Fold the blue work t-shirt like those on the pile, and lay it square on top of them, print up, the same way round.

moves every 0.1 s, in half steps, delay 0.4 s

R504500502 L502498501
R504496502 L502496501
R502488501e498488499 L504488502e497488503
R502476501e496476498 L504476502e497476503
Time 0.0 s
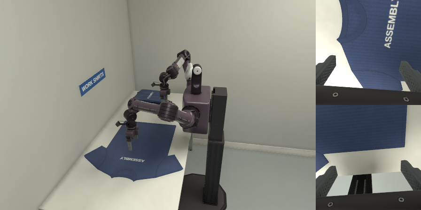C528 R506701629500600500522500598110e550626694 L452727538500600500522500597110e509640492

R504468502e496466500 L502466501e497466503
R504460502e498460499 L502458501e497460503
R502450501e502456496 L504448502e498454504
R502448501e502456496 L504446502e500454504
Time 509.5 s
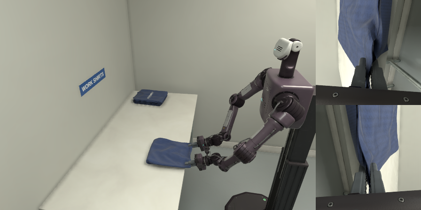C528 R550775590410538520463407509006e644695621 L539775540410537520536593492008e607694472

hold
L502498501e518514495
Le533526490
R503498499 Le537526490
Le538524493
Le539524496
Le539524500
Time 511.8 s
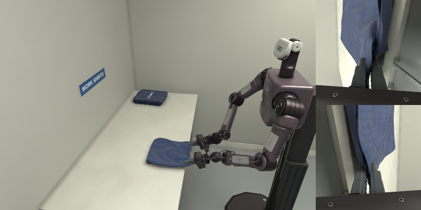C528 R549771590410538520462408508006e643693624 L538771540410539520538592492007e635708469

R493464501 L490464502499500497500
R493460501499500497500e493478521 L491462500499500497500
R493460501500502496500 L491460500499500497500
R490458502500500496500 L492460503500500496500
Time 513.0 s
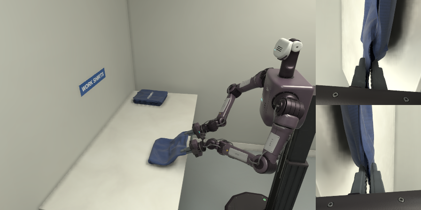C528 R542748592413546520455411510006e643681638 L531748542413546520545589490007e630705462

R487452505498498495500e503486512 L489452504498500495500
R489452504498498495500 L489452504498498495500
R489450504498500495500 L493452506500498496500
R494452504498500495500 L496452505500498496500
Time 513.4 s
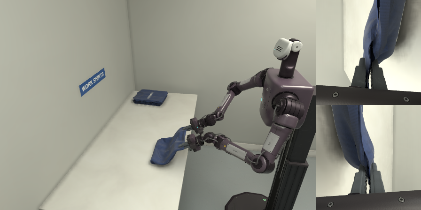C528 R539738593415549519452413511006e644678641 L527738543415549519548587489007e627704461

R497452503500498496500 L498450504498500495500
R498452505501498494500 L503450503499498493500
R499450506499498493500 L504448506499498493500
R501448512497496492500 L507448510499496493500
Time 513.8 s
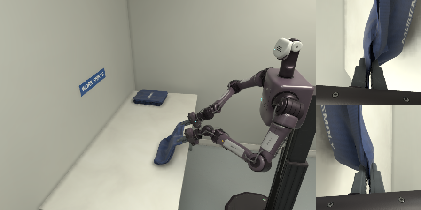C528 R536727594417553518449415511006e645676644 L525728544417552518551585489007e624703463

R502448516499496493500 L508448512499494493500
R501450518499496493500 L510450517499494493500
R501454518499494493500 L512454518499494493500
R500458520499494493500 L512458518498494495500
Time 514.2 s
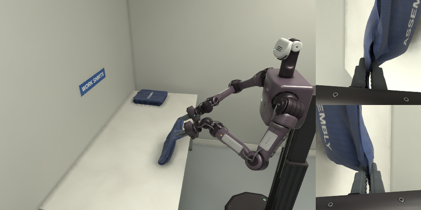C528 R535717595419556516445417511006e647677645 L525717545419557516555582489007e621702465

R502464521501494494500 L512462518500494496500
R503470519500494496500 L512470518500494496500
R504474521499494497500 L516476518499494497500
R505478522501494498500 L520478520500494500500
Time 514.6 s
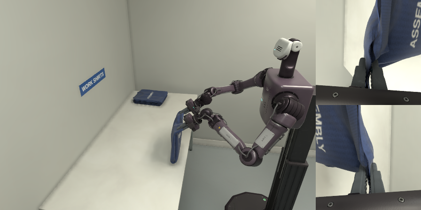C528 R534706599421561512440420510006e649678644 L526706549422561512560579491007e614698469

R510480522501494498500 L522480521501494498500
R514482522501494498500 L525482522501492498500
R516484523500492500500 L529484524498492499500
R518486523500492500500 L530486522498494499500
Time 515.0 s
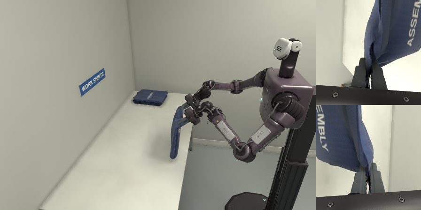C528 R534700604423563508437423507006e648678645 L529700553423563508563578493007e606693472

R518486523501494498500 L532488521501494498500
R519490522501494498500 L532490521501494498500
R518490519500494500500 L530490520501494498500
R519492517500494500500 L527492519500494500500
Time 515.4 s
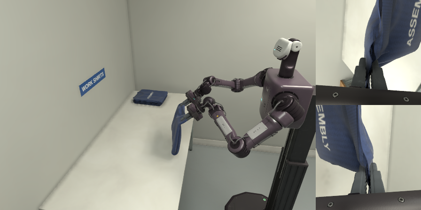C528 R537696610423564505436423504006e651675648 L533696559423564504563577496007e599686475

R516494518500494500500 L525494518500494500500
R515498515500494500500 L524496515501494498500
R513496510500496500500 L521498512e491486525
L511498505500498500500e495490517
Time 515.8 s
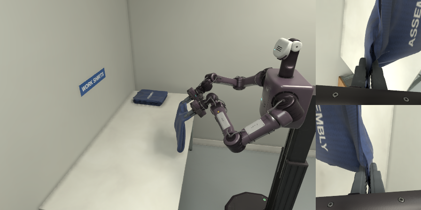C528 R540694615423564501436423501006e656673652 L540694564423564501564577499007e595681480

R503498499 L505498498
hold
R502498496
hold
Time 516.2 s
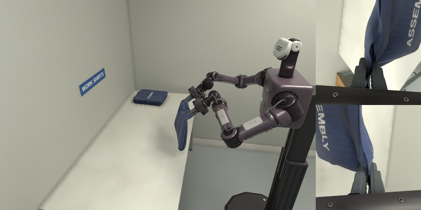C528 R543694619423564498436423498006e661671655 L544694568424564498564576502007e592677484

hold
R503496497
L502496496
hold
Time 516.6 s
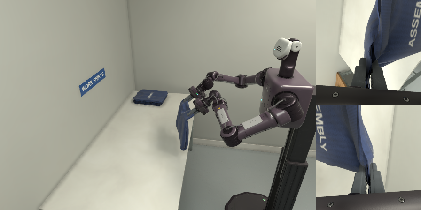C528 R543694619423564498436423498006e661671655 L545694568423564497564577502007e592676485

hold
hold
hold
R503498497
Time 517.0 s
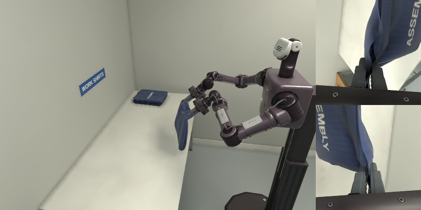C528 R543694619423564498436423498006e661671655 L545694568423564497564577502007e592676485

hold
hold
hold
hold
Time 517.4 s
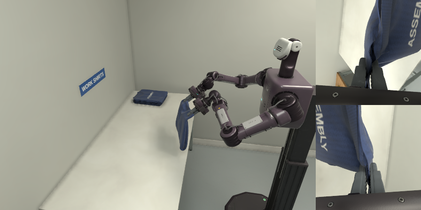C528 R543693619423564498436423498006e661671655 L545694568423564497564577502007e592676485

hold
hold
hold
hold
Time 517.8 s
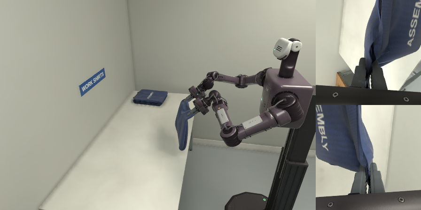C528 R543694619423564498436423498006e661671655 L545694568423564497564577502007e592676485

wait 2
B501499500
B504494498
B509485495
B515475492
L500502509500500500500 B520466489
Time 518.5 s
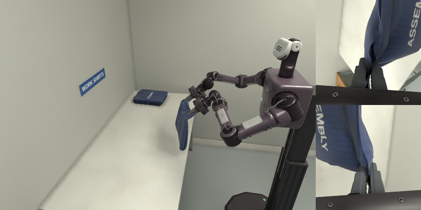C528 R543694619423564498436423498006e661671655 L545694568423564497564577502007e592676485

B525458486
B528452485
B531448484
B532446483
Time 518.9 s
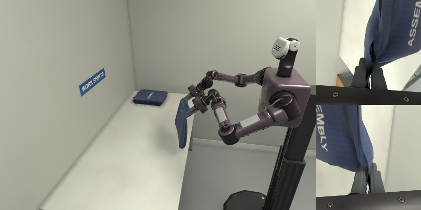C528 R542693626423564499436423499006e660671662 L543693575423564498564577502007e589676493

B532445482
B532445482
B531448483
B529452484
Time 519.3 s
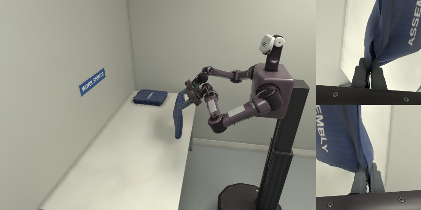C528 R539694657423564502436423502006e659671686 L538694606423564502564577498007e580676520

B526457486
B521465489
B516473491
B511482494
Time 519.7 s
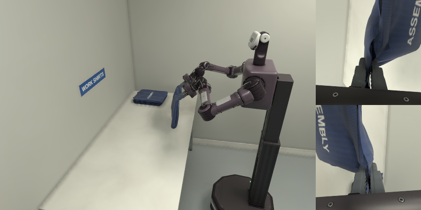C528 R538694692423564506436423506006e660671713 L534694641424564506564577495007e571676552

B505491497
B503496498
B508491497
B516482494
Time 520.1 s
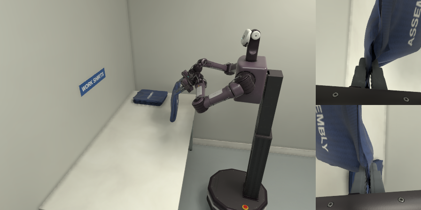C528 R539694715424564509436423508006e660671732 L532694664424564509564577492007e566676573

B523473491
B530466487
B535460485
B539455484
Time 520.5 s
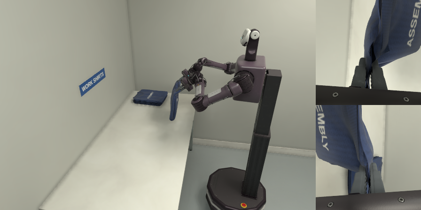C528 R539693718424564510437423508006e660671737 L532693668424564510564577492007e565676579

B541452483
B542451482
B541451482
B540453483
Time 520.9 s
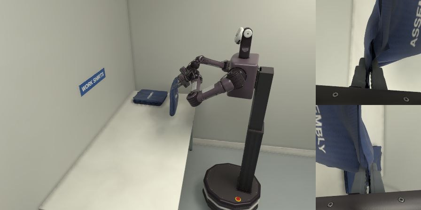C528 R536694743424564513437423511006e659671755 L528694693424564512564577490007e558676602

B538456484
B534460485
B529467488
B523474491
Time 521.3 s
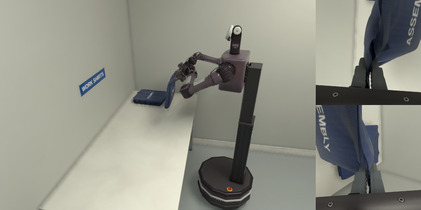C528 R535694776425564517437423514006e658671782 L524694727425564516563577486007e549676634

B516482493
B508491496
hold
hold
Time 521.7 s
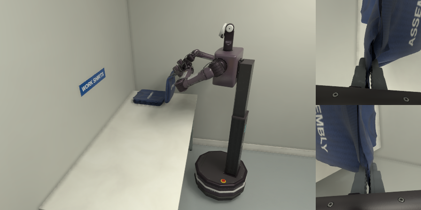C528 R535694805426564520438423517006e658671804 L522694756426564519562577483007e542676661

hold
hold
hold
hold
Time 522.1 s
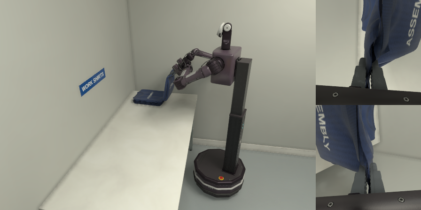C528 R536694813426564521438423518006e659671811 L521694764426564521562577483007e541676669

L502498496
hold
hold
hold
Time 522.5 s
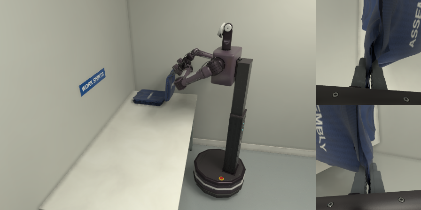C528 R536694812426564521438423518006e659671810 L522694763426564521562577483007e541676669

hold
hold
R501506498e496510500 L501506498e504512502
R502520496e496524500 L502522496e504528502
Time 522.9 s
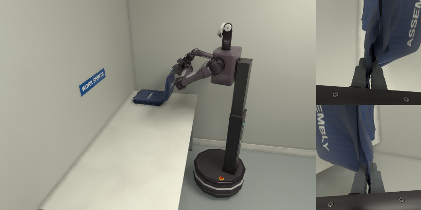C528 R536693812426564521438423518006e659671811 L522694763426564521562577483007e541676669

R502536496e496538498 L502536495e504542502
R502544496e498544499 L502544496e504548502
R501544498e498546499 L501546498e504548502
R501538498e494544499 L502538496e503544503
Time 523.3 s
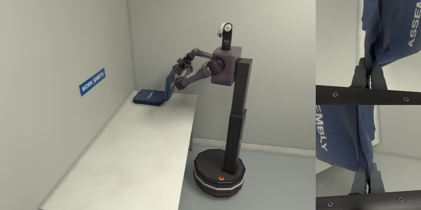C528 R536694812426564521438423518006e659671810 L522694763426564521562577483007e541677669

R502524496e491534500 L502522496e501534503
hold
R502496496
hold
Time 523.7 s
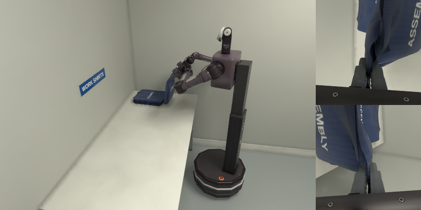C528 R536704812426564521438423518006e659680810 L522704763426564521562577483007e541686669

hold
hold
hold
hold
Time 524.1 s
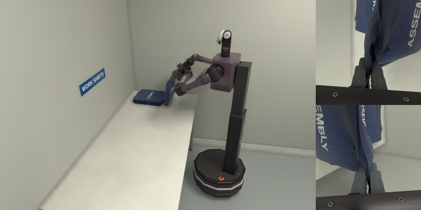C528 R536707812426564521438423518006e659684811 L522707763426564521562577483007e541689669

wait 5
B503498500
B510496500
B514494500
B510496500
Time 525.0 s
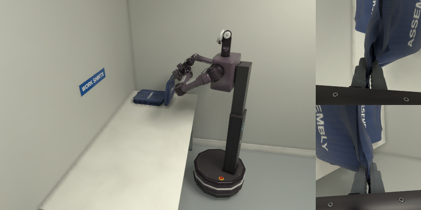C528 R536707812426564521438423518006e659684810 L522707763426564521562577483007e541689669

B506499500
B509502500
B516504500
B524507500
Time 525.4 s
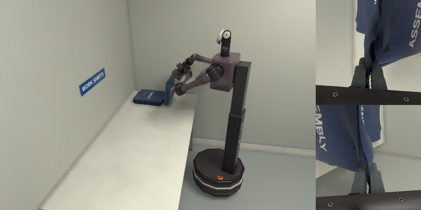C528 R534707815426564521438423518006e656684813 L520707766426564521562577483007e539690673

B532509500
B539510501
B543510501
B545511500
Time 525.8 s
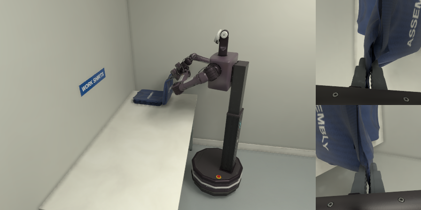C528 R530706816426564521439423517006e652684816 L516706768426564521561577483007e534689674

B546512500
B545512500
B543511500
B540510500
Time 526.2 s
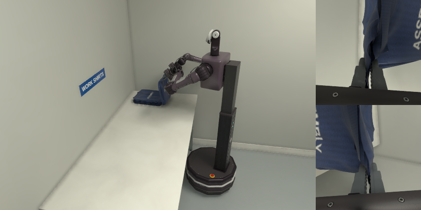C528 R512708822426564521438423518006e635684820 L498708773426564520562576483007e519690679

B534508501
B527507500
B520505500
B512503500
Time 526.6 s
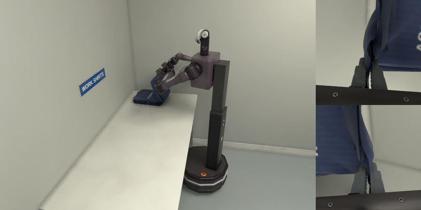C528 R493707827426564521438423518006e616684826 L479707778426564521562577483007e499689684

hold
hold
B500500500
hold
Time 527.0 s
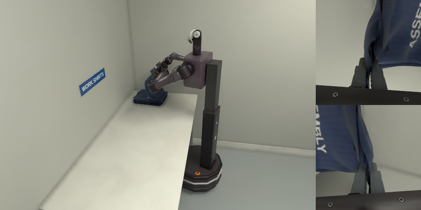C528 R480707831426564521438423518006e604684830 L466707782426564521562577483007e486689688

hold
hold
hold
hold
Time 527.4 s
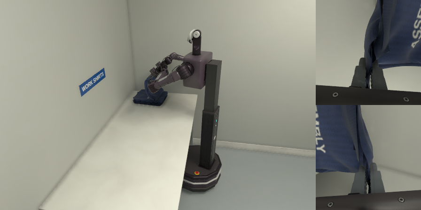C528 R480707831426564521438423517006e603684830 L466707782426564521562577483007e485689688

hold
hold
hold
hold
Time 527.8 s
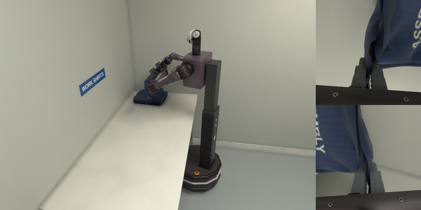C528 R479707831426564521438423518006e602684830 L465707782426564520562577483007e485689688

hold
hold
hold
hold
